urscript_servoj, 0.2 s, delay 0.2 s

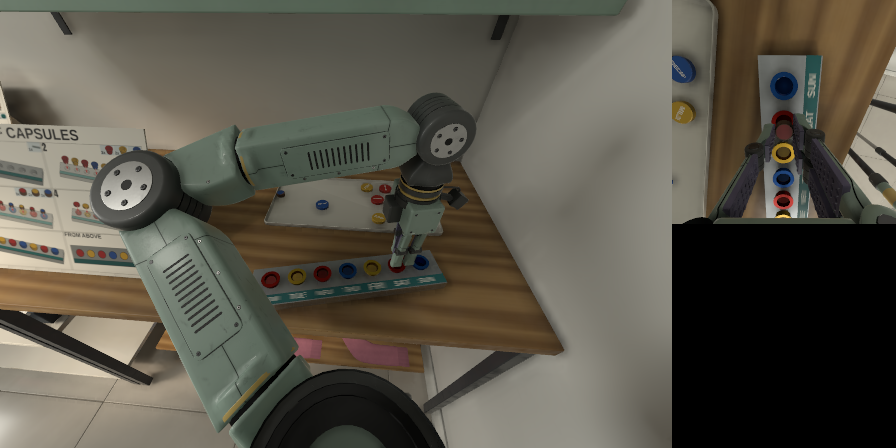R joints -54 108 65 127 61 97 -3, 550 -86 874, 0 0 -100, -97 -24 0, 22. Torso joints 514. Base. Head 6 45. Camera 237 9 1247, 71 8 -70, 11 -99 0
servoj([-0.9465, 1.8799, 1.1425, 2.2208, 1.0670, 1.7011, -0.0507])
rq_move(209)
set_torso([0.514])
set_base([0.000, 0.000, 0.0000])
set_head([0.1055, 0.7768])

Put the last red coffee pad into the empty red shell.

servoj([-0.9433, 1.8765, 1.1558, 2.2265, 1.0756, 1.6958, -0.0530])
rq_move(255)
